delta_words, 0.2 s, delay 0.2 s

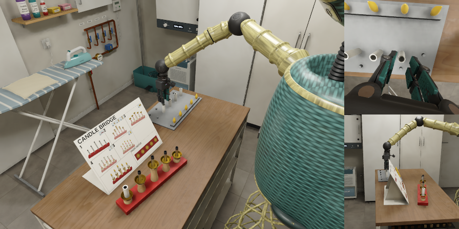R -65 831 1286, 0 100 1, -69 1 -72, 32. Base. Camera 947, -1 60 80, 100 1 0

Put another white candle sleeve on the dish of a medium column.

R left 1 down 13
